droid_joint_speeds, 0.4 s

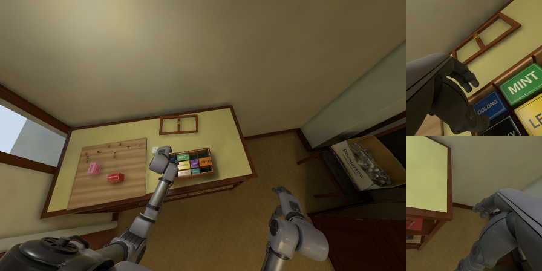R joints -18 0 137 0 -82 0, 350 -270 1103, 0 0 -100, 100 0 0, 96, tips 15 -12 123, 26 105 124, 5 106 125, -16 106 122, -40 102 103. L joints -9 0 98 -21 -56 35, 422 321 956, 0 1 -100, -88 -47 -1, 51, tips 15 -14 124, 23 -80 126, 5 -80 126, -11 -40 62, -27 -39 55. Torso joints 688. Base. Camera 221 22 1783, 44 16 -88, 34 -94 0

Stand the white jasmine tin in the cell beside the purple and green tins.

[0.00, 0.01, 0.00, 0.00, 0.00, 0.01, 0.00, 0.000, 0.000, 0.000, 0.000, 0.000, 0.000, 0.000, 0.000, 0.000, 0.000, 0.000, 0.000, 0.000, 0.000, 0.000, 0.04, 0.64, -0.01, 0.73, 0.01, -0.13, 0.35, 0.001, 0.005, 0.000, 0.001, -0.004, 0.000, 0.000, -0.005, -0.001, 0.000, -0.001, 0.002, 0.001, 0.002, 0.007, 0.000, 0.000, 0.000, 0.000]
